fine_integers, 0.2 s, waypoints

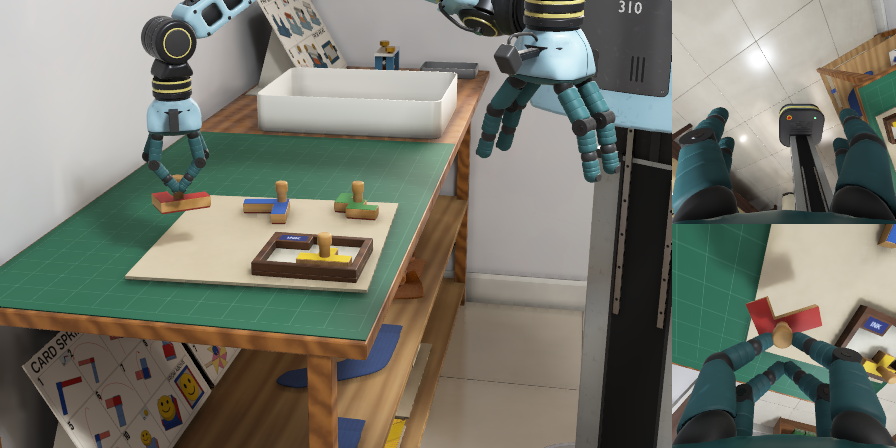R 513 -510 140, 0 0 -100, -80 61 0, 15, tips 19 -17 130, 19 14 130, -19 5 130, -19 -5 130. L 541 172 320, 0 0 -100, 0 -100 0, 112, tips 19 66 131, 19 -66 131, -19 -66 131, -19 66 131. Base. Camera 1440 736 624, -67 -66 -34, -69 72 -1
51347,-50970,14021,-13940,28128,-22,1481,1859,-1687,12963,1857,1415,13020,-1857,542,13031,-1857,-481,13044,54094,17245,32009,-31407,2,37,11170,1856,6610,13104,1857,-6607,13105,-1857,-6607,13105,-1857,6614,13101,0,0,0

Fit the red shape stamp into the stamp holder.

50522,-49978,14408,-9919,29882,37,1,1859,-445,12462,1857,-765,11934,-1857,-1617,11744,-1857,1708,11713,54079,17256,32025,-31417,0,17,11170,1856,6610,13104,1857,-6607,13105,-1857,-6607,13105,-1857,6614,13101,4,-3,3
